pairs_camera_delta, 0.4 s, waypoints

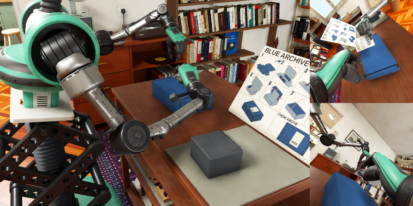R 92 -115 1141, -26 1 96, -14 -99 -3, 0, tips 16 46 123, 16 56 125, 6 45 63, -10 43 56, -22 41 51. L 91 -214 1271, 1 89 46, -57 -37 73, 17, tips 15 -24 124, 15 -70 125, 6 -44 74, -10 -40 66, -21 -39 60. Base. Camera 1298, -2 -89 -46

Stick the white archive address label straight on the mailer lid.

R: position x=-4 y=+7 z=+9 rotation rx=+3.9 ry=-4.6 rz=-1.1 thumb thumb_x=+6 thumb_y=+12 thumb_z=-5 index index_x=+2 index_y=-12 index_z=-5 middle middle_x=+0 middle_y=+0 middle_z=+0 ring ring_x=+0 ring_y=+0 ring_z=+0 little little_x=+1 little_y=+0 little_z=+1 | L: position x=+0 y=+0 z=+0 grip=-1 thumb thumb_x=+0 thumb_y=+0 thumb_z=+0 index index_x=+0 index_y=+0 index_z=+0 middle middle_x=+0 middle_y=+0 middle_z=+1 ring ring_x=-1 ring_y=+0 ring_z=+0 little little_x=+0 little_y=+0 little_z=+0 | base forward=+0 left=+0 turn_left=+0.0
